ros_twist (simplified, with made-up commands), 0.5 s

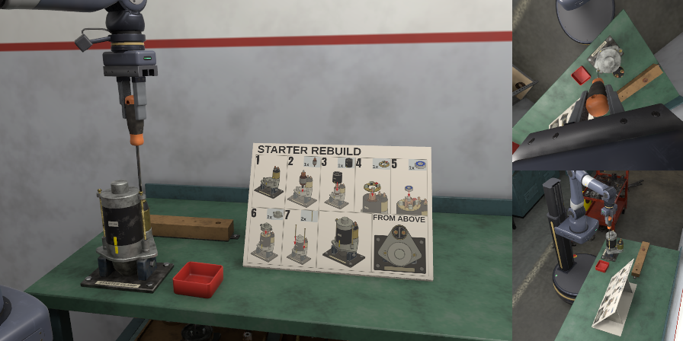R 419 -99 372, -1 -1 -100, 25 97 -1, 32. Camera -300 -674 495, 88 38 -27, 39 -92 -2

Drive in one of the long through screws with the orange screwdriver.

twist: {linear: {x: 0.003, y: 0.006, z: 0.000}, angular: {x: -0.02, y: 0.00, z: -2.23}}
gripper: {position: 0.023}
